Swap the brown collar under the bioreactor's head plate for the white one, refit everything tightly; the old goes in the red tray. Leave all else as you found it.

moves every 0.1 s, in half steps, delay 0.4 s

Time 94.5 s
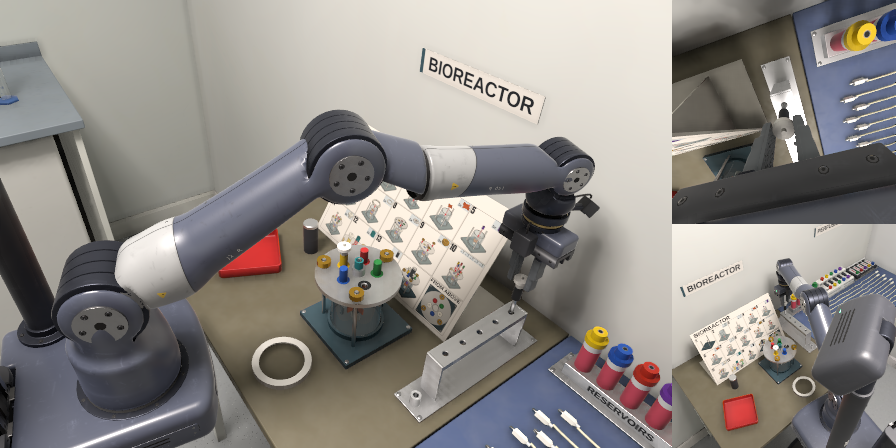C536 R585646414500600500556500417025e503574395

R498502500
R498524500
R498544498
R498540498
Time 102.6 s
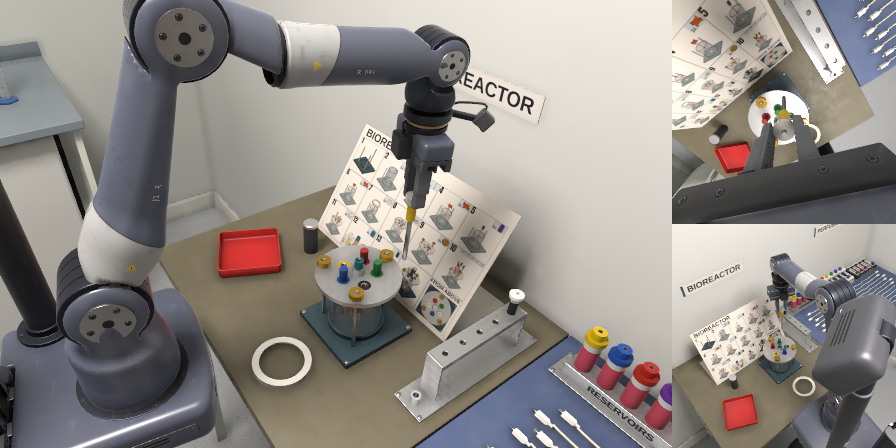C536 R538610423499600500526500403025e459534391

R593542465500480500500
R583552468502480500500
R558560475502480498500
R531556486500482498500
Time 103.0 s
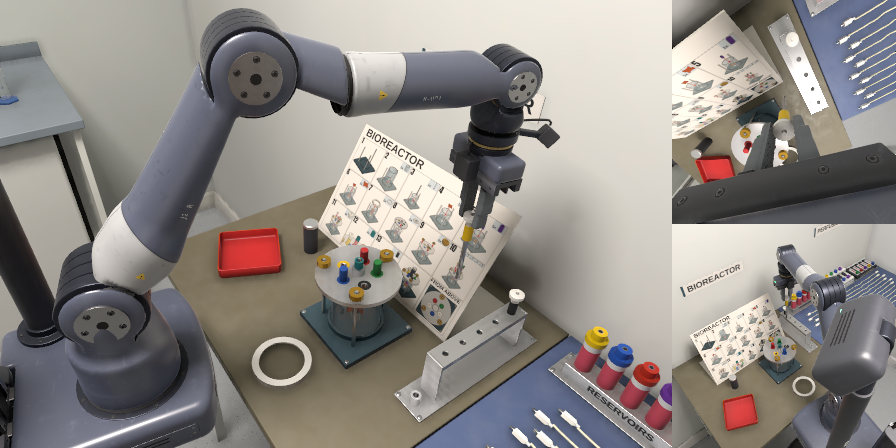C536 R560614414500600500540500408025e477544392

R509532495500488498500
hold
hold
hold
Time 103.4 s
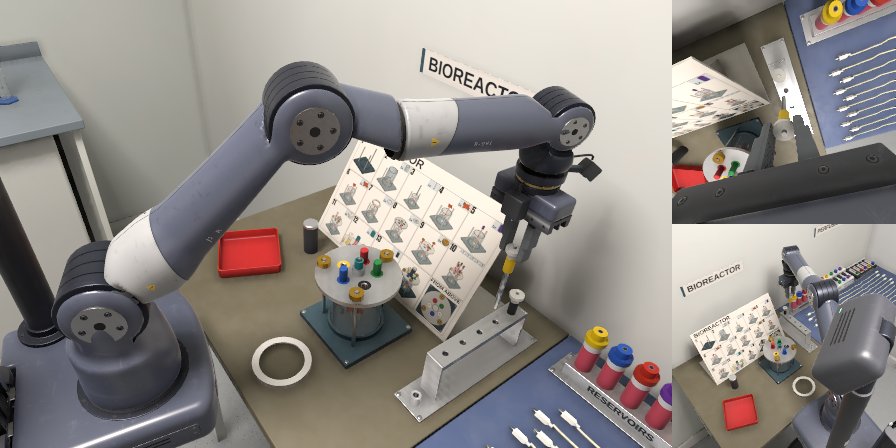C536 R576627408500600500554500416025e494559391

hold
hold
R498498500
hold
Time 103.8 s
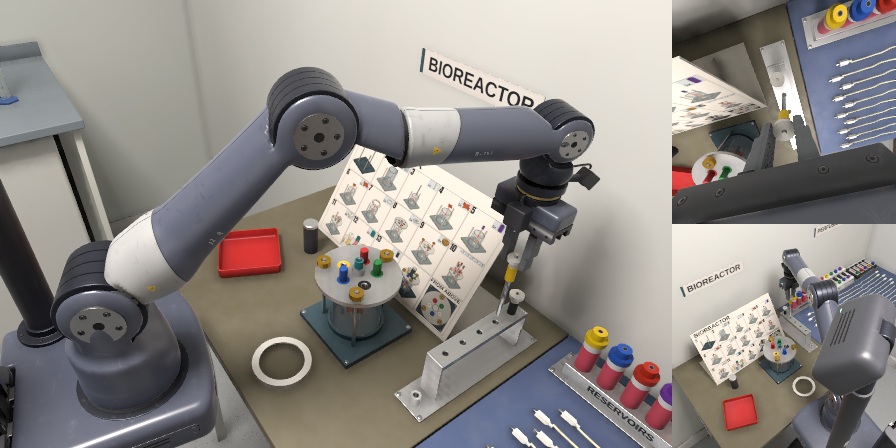C536 R576628408500600500556500417025e494559391

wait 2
R498506498
R500514498
R500516498
R498512498
R498512498
R498512498
R498508498
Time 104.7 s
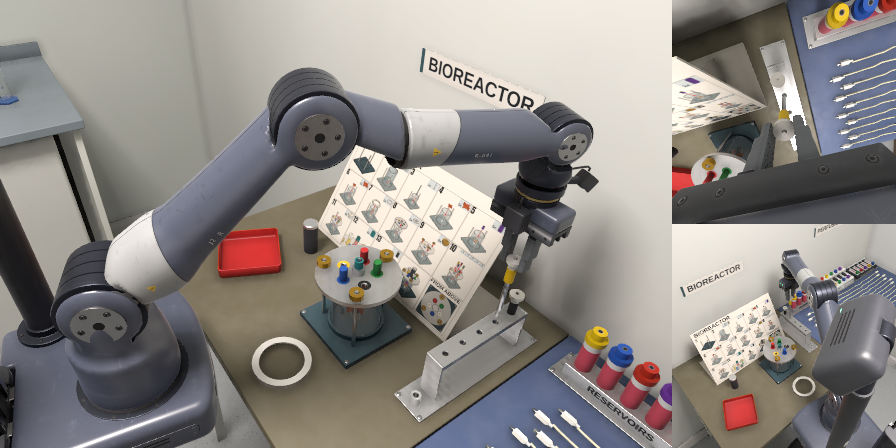C536 R576630408500600500556500417025e494560391

hold
hold
R498526500
R498554500
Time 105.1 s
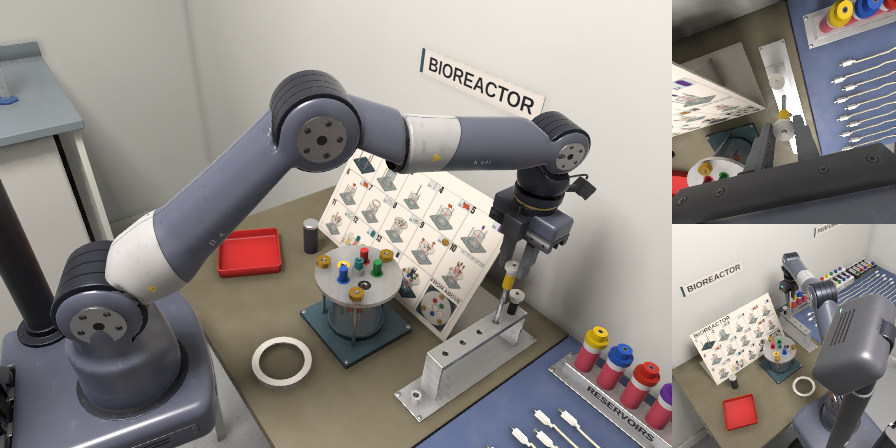C536 R576633408500600500556500417025e495560391

R498566498
R498560498
R496556498
R496548498
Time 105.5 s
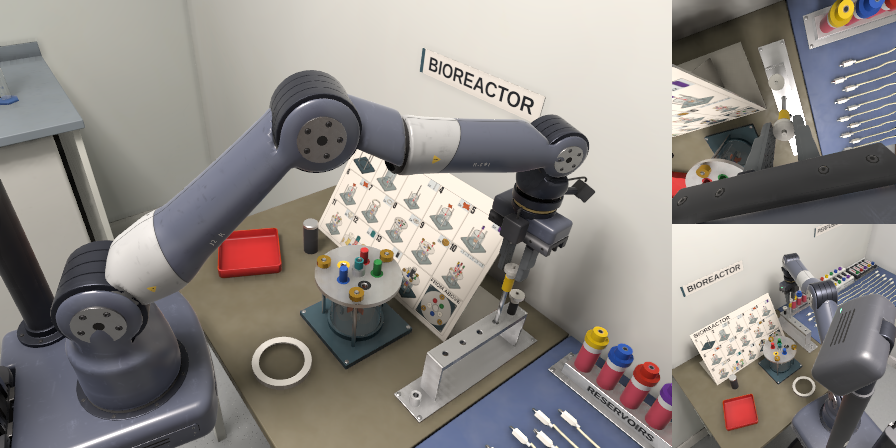C536 R576637408500600500556500417025e496562391

R498534498
R498520498
R498508500
R498502500
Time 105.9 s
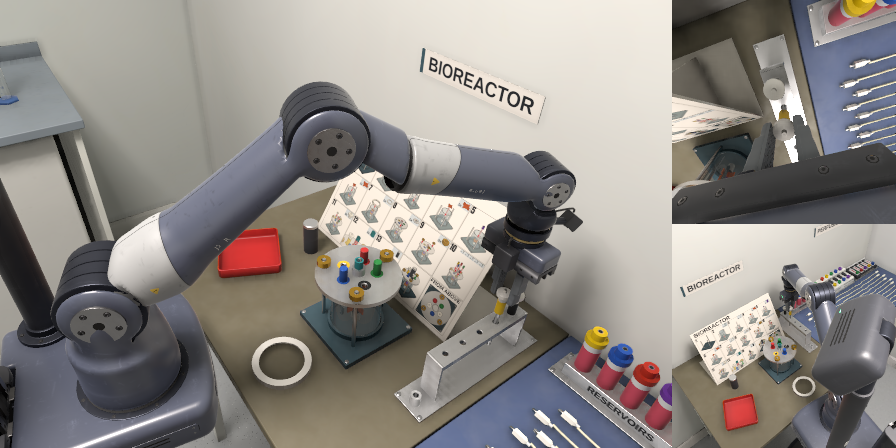C536 R576649408500600500556500417025e498564391

hold
hold
R498498498
R498498498500500500511
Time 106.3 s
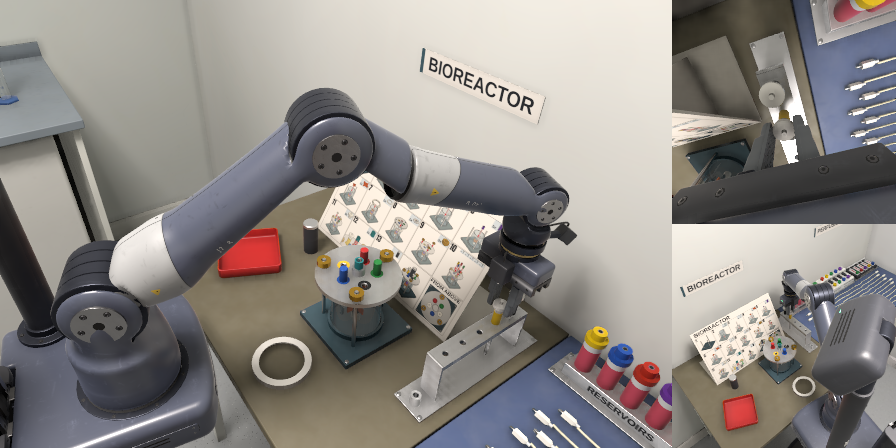C536 R576655408500600500556500417025e499566392

hold
hold
hold
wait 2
R500470500
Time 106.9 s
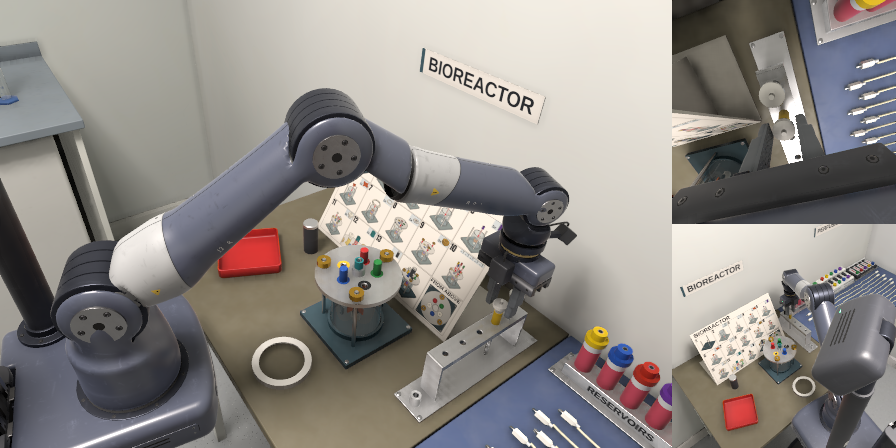C536 R576655408500600500556500417035e499566392

R496440500500500500495
R479426506
R455432513
R432442520
R414454526
R403466529
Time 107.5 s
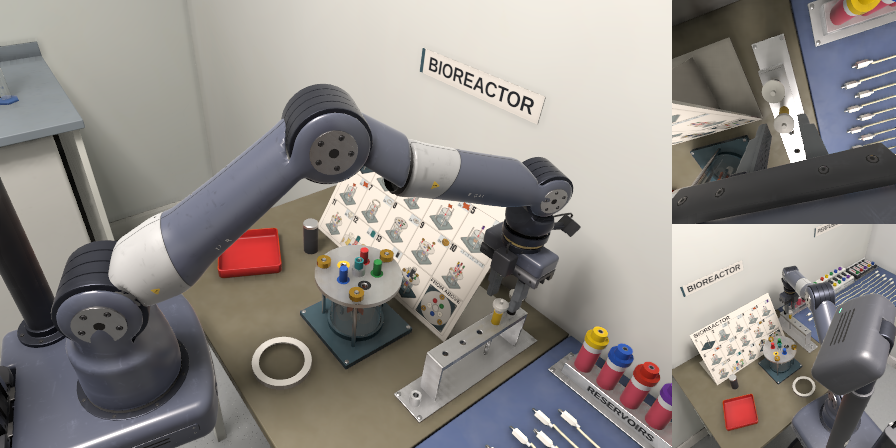C536 R576648408500600500556500417034e497564391

R401476529
R399486530
R401492529
R399498530
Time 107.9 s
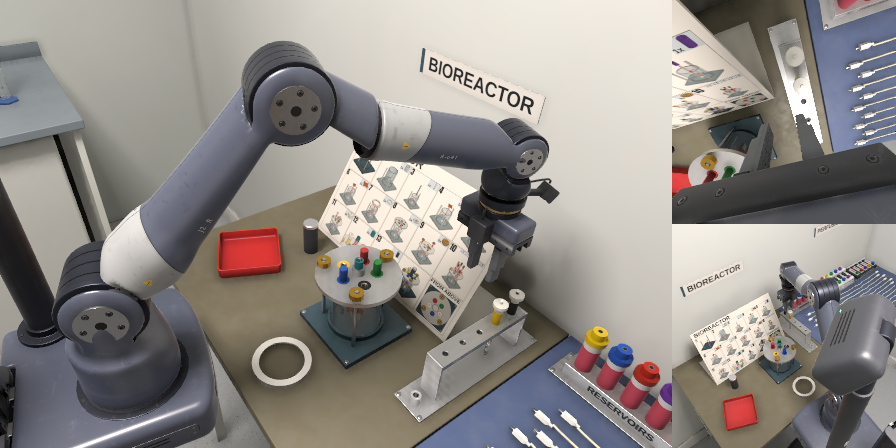C536 R560635414500600500556500417031e481547392

R399506530
R401516529
R408524527
R430534520
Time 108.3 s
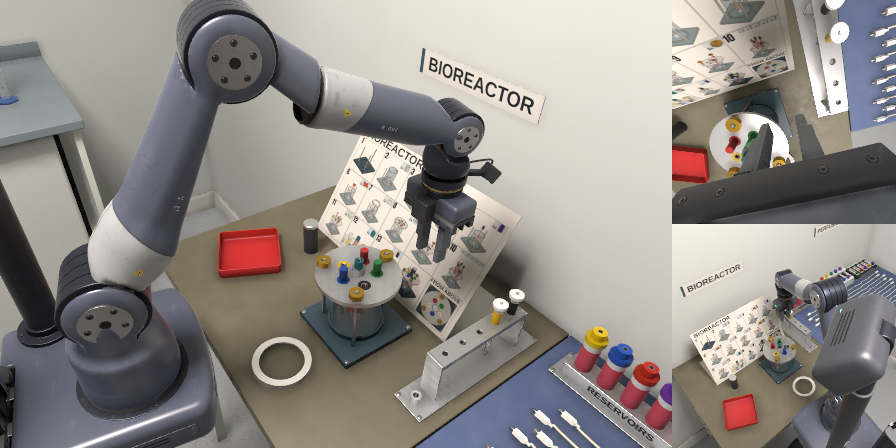C536 R539633421501600500556500417031e466537393

R457538513
R480524504
hold
hold
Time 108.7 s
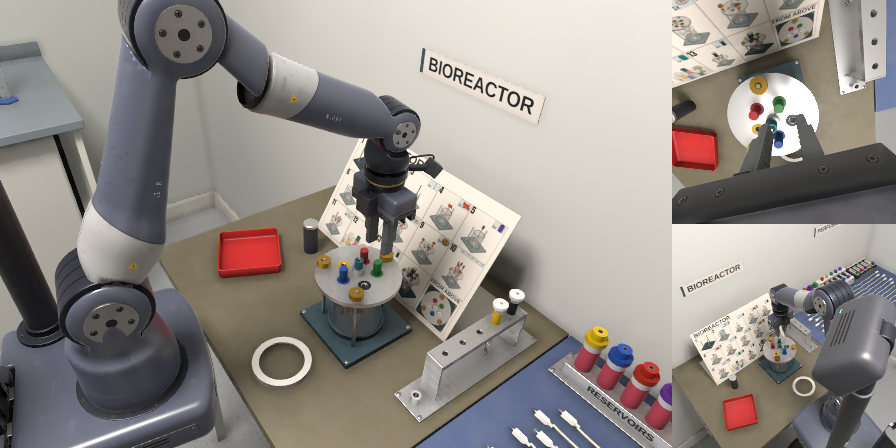C536 R520636427500600500556500417031e457533393

hold
hold
R500500498
R502502498
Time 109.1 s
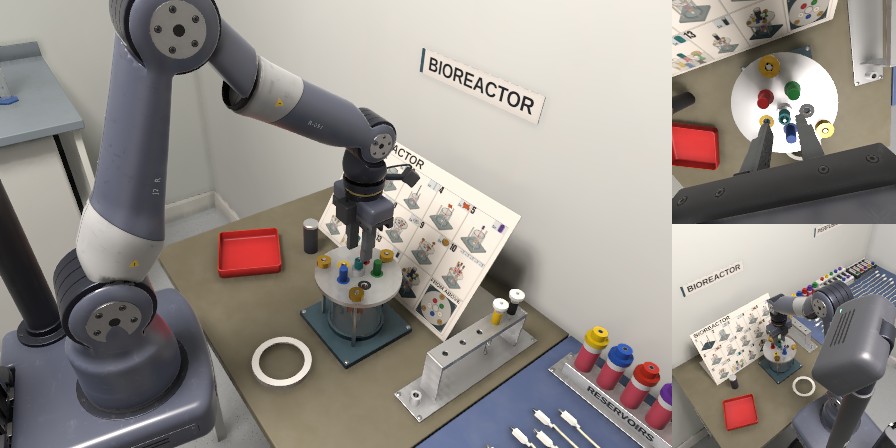C536 R515642429500600500556500417031e456533394

hold
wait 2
R500520498
R500538498
R500536498
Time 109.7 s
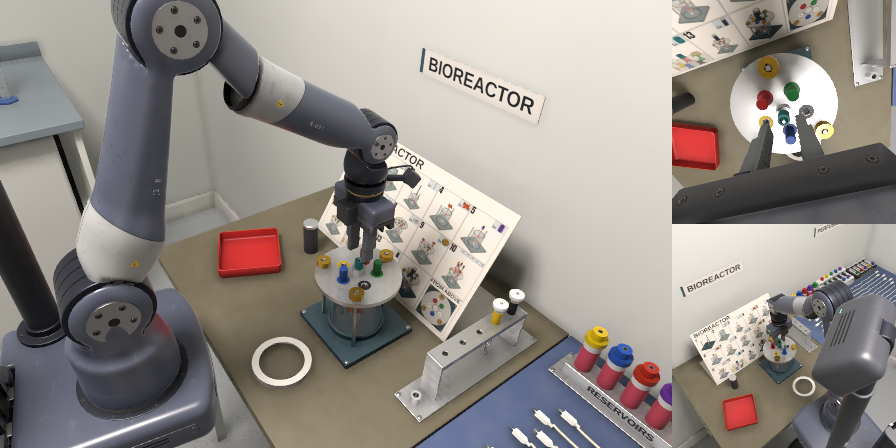C536 R515642429500600500556500417031e456534394

R500520500
R500508500
hold
hold
R498498498500500500469
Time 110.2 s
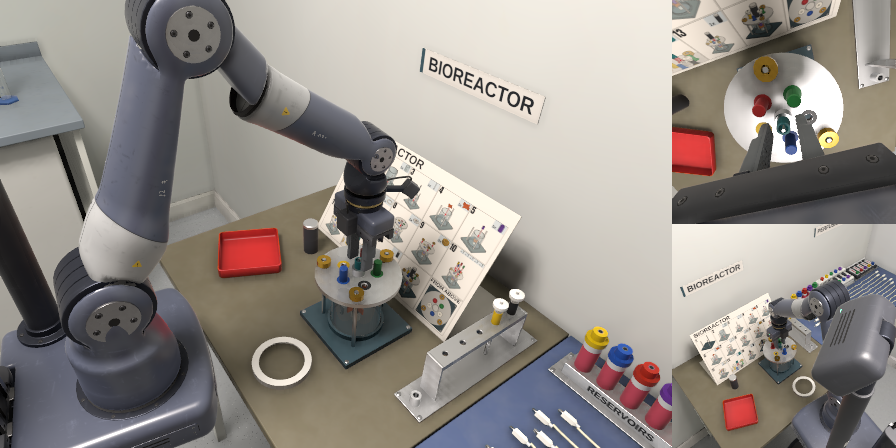C536 R515648429500600500556500417031e459535396

hold
hold
R500500498
hold
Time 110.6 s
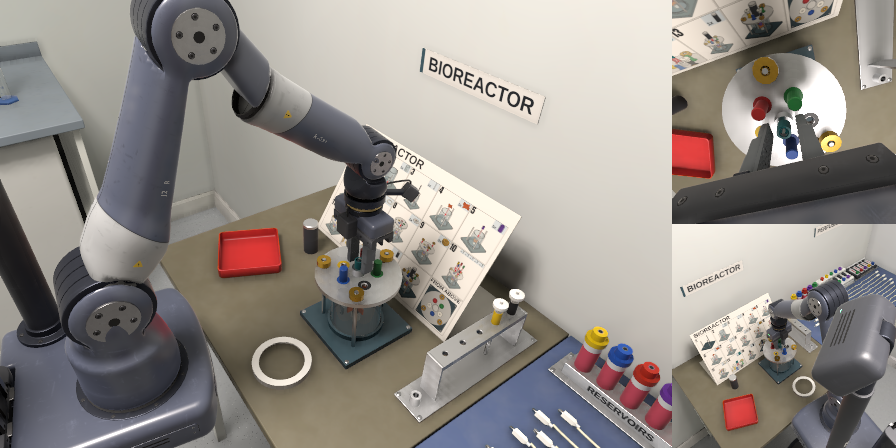C536 R515649429500600500556500417027e460535397

hold
hold
hold
R500498498
R500496498
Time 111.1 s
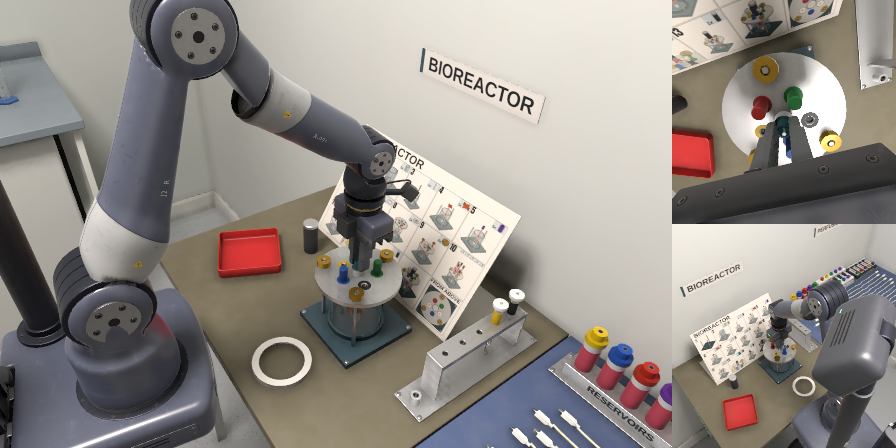C536 R515649429500600500556500417016e460535397

R500494498
R500494498
R500494498
R500494500
R500494500
R498494498
R498494498
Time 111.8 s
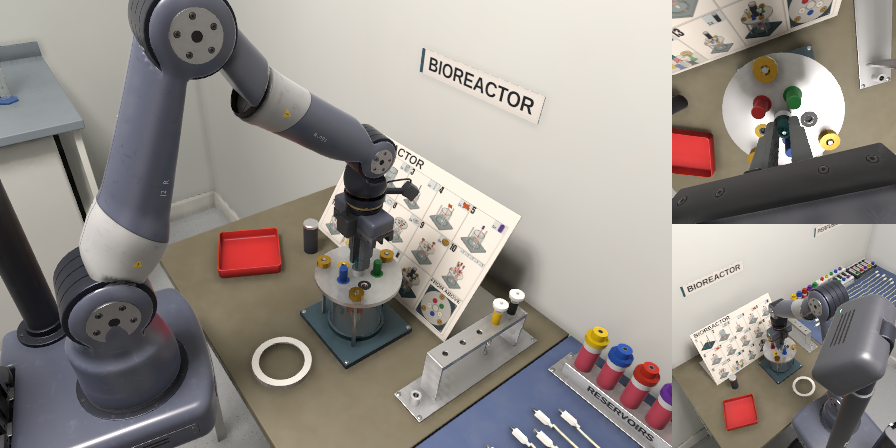C536 R515648429500600500556500417016e459535396

R500494498
R500494498
R500494498
R498494498
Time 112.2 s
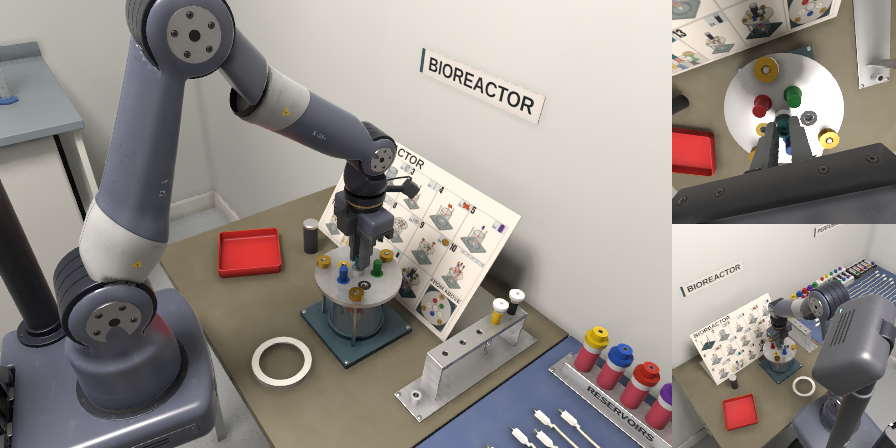C536 R515647429500600500556500417016e459535396

R500494498
R500494498
hold
R498496500
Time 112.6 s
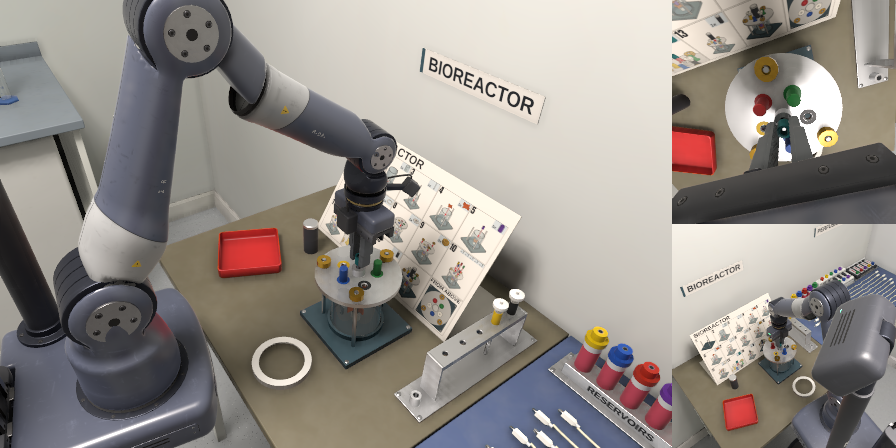C536 R515646429500600500556500417016e458535396

hold
R500498498
hold
R500498498
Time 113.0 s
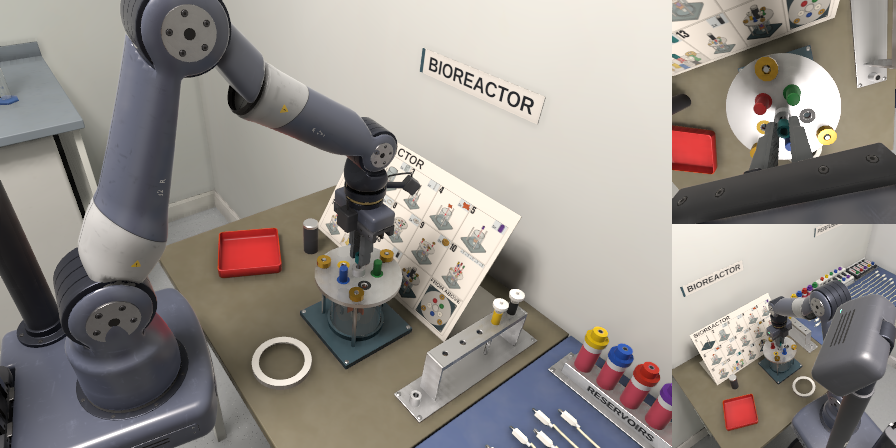C536 R515645429500600500556500417016e458534395

R500488498
R494478501
R471474513
R447480526
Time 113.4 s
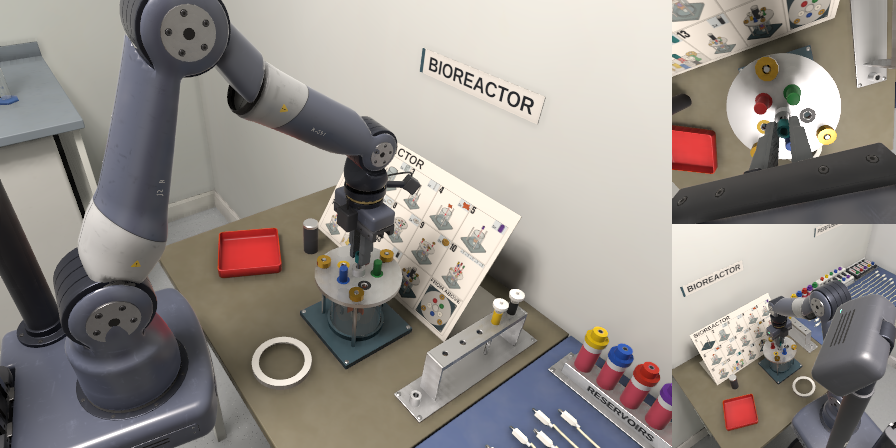C536 R515645429500600500556500417016e458534395

R424496539
R410512544
R407526547
R408540545
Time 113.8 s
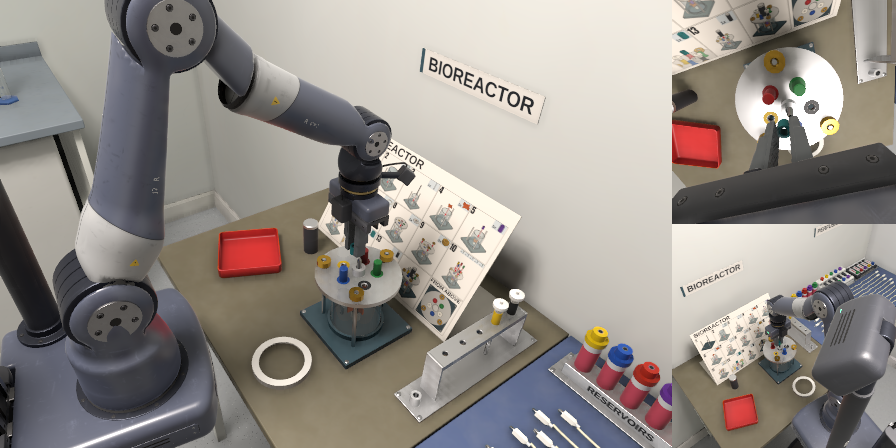C536 R511641431500600500556500417016e455533395

R418556542
R428570536
R443584529
R456594521
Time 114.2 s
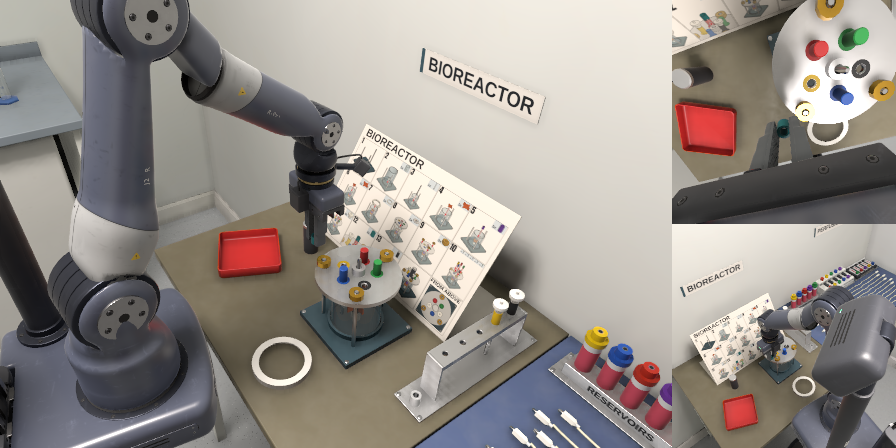C536 R492645441500600500556500417016e447531396

R473602511
R488604503
R496594500
R500576498
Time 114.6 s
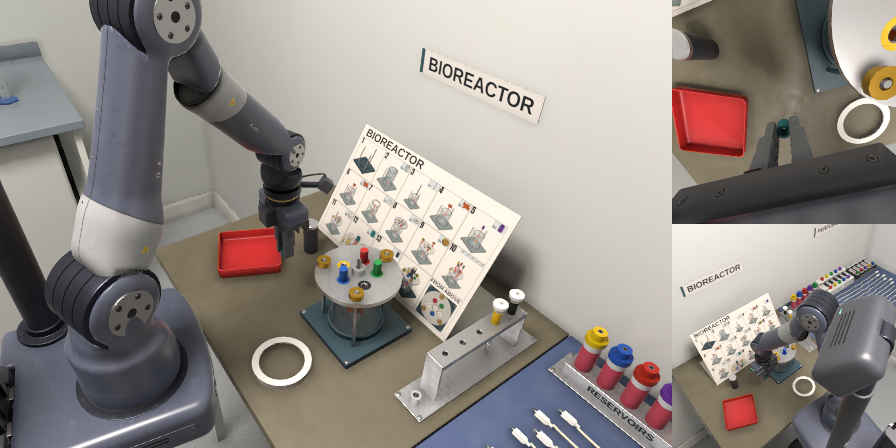C536 R478661449500600500556500417016e448534407

R500550498500500498500
R500526498
R500508498
hold
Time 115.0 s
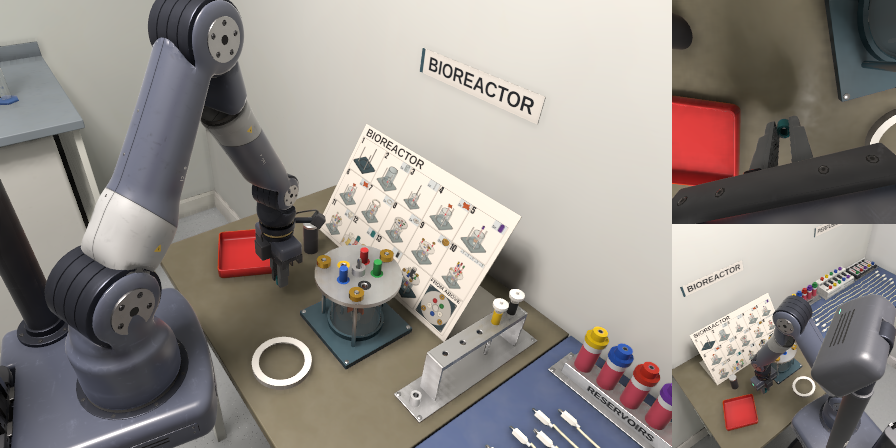C536 R475683451499600500556500417016e456545422

hold
R500502498
R500504498
R500506498
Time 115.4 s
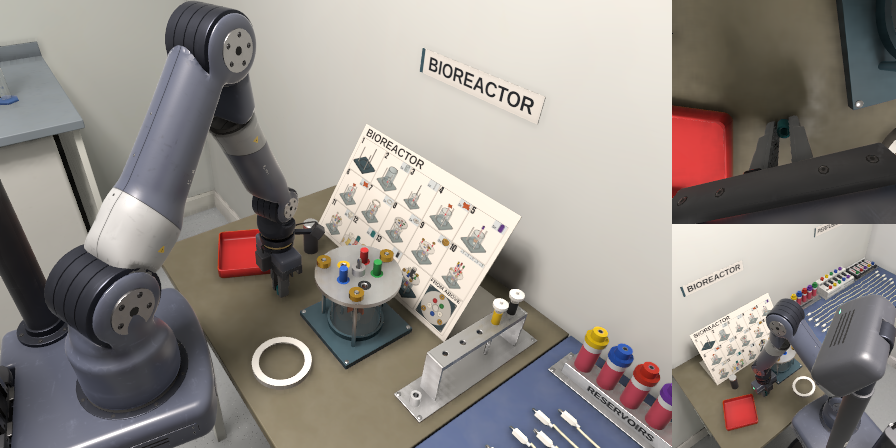C536 R475688451500600500556500417016e460550427

hold
hold
R500502498
R500500498500500500515
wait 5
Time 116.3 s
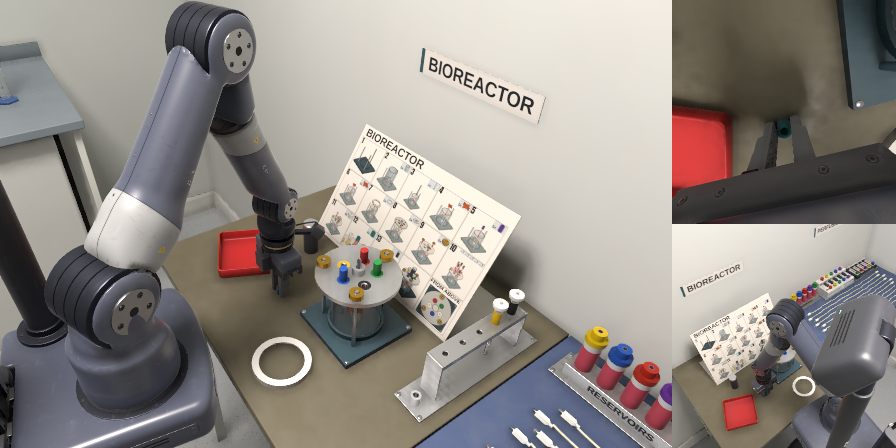C536 R475688451500600500556500417028e460550428

R500470498
R500438498500504500500
R500416496500520500500
R504406498500542500503
R516406496500570500500
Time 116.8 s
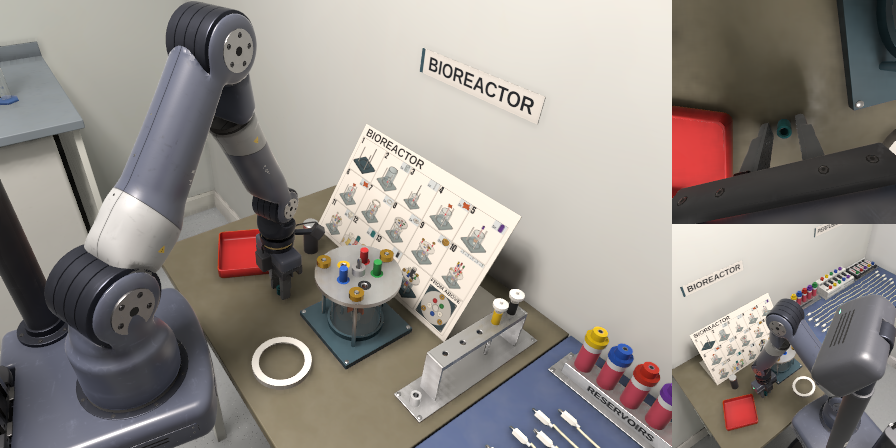C536 R475686451500600500556500417031e459548426

R529412493500592500500
R545420489500604500500
R557430485500606500500
R569442484500604500500
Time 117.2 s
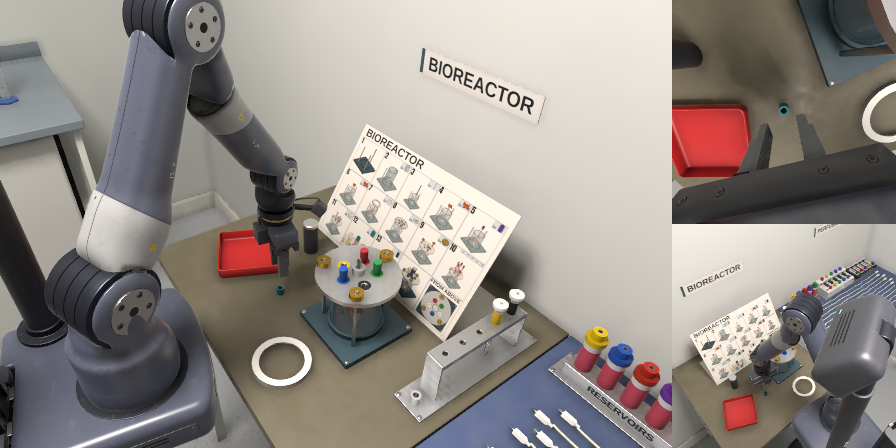C536 R477667450500600500528500404034e450537413

R579450483498606500500
R582462481498604500500
R586468480500606498500
R588476480500608498500
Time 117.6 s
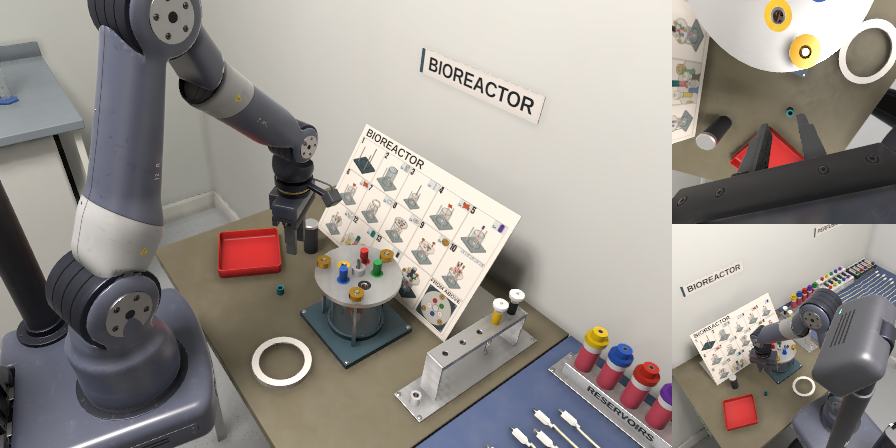C536 R487652448500600501461501408034e448534404

R590482480500606500500
R590490480500604500500
R586496480498604498500
R570504482498604498500
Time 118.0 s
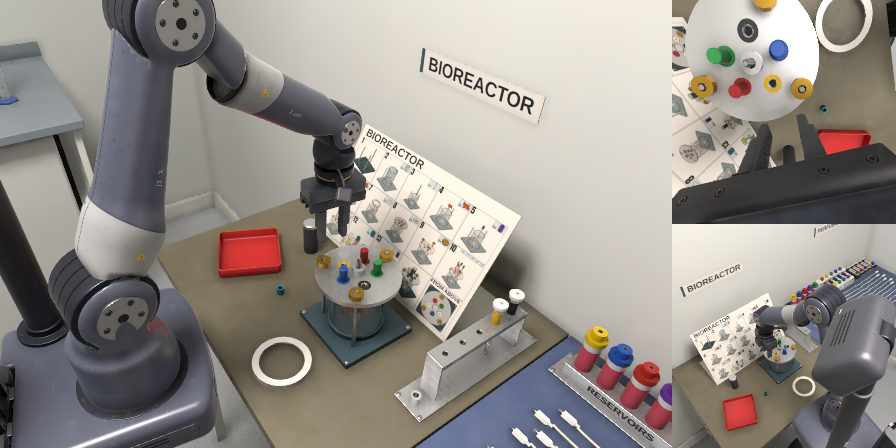C536 R505644444500600500407500464034e453534401

R553510486500598498500
R525508493500562500500
R508502497
hold
